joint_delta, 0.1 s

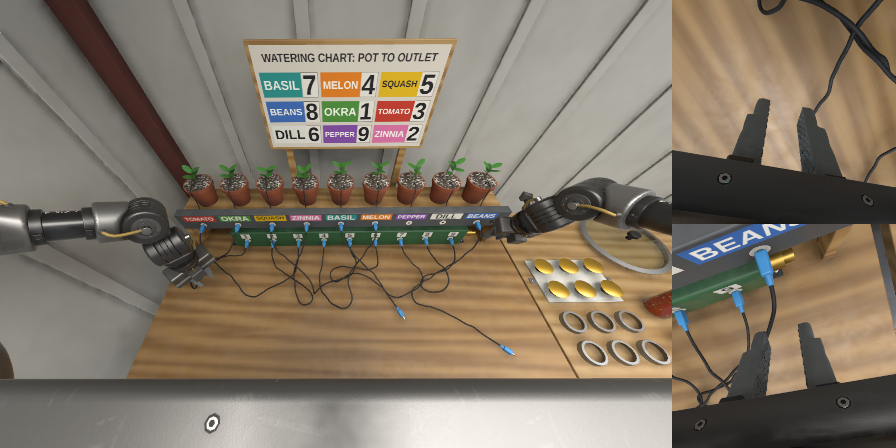R joints 84 65 -111 89 -45 -12 -63, 550 -520 174, 35 -2 -94, -8 -100 0, 27. L joints 82 56 -116 111 -62 -21 13, 420 405 133, 7 8 -99, 77 -64 0, 27. Torso joints 912. Base. Head 0 52. Camera 125 0 781, 62 0 -79, 0 -100 0

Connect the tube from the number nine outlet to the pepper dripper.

R493511512545437459650500 L500500500499500501500500 B500500500
